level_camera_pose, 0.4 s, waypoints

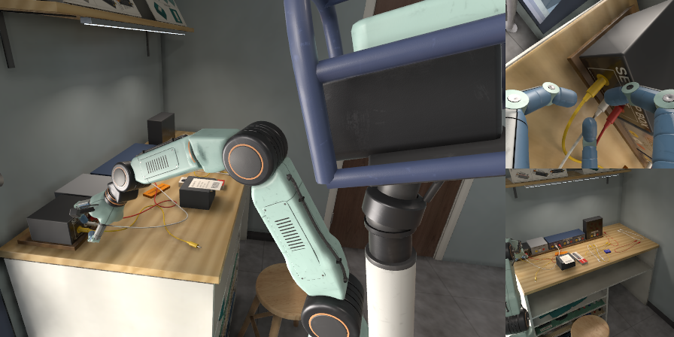R -422 517 717, -60 78 19, -26 -41 88, 35, tips 0 -24 132, 23 13 133, -23 13 133. Base. Camera 569, 3 39 92, 100 -7 0
R395629429440578519474459588035t500500500i500500500m500500500 B500500500

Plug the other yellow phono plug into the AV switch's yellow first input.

R406626430440579489437462567033t500500501i498498499m502499500
